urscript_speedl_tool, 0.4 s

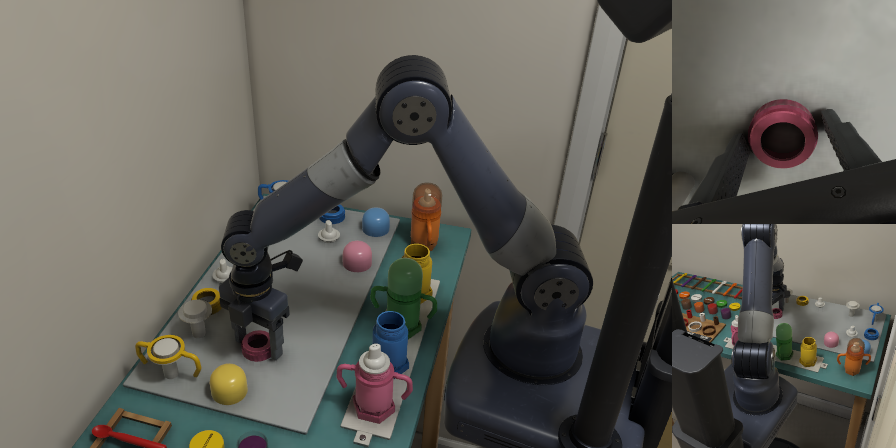R -147 859 860, 0 100 0, 84 0 -55, 69. Base. Camera 883, -1 58 82, 100 1 0

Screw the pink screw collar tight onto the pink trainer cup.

speedl(in_tool([-0.002, 0.002, 0.000, 0.02, 0.00, 0.00]), a=5)
rq_move(131)
set_base([0.000, 0.000, 0.000])
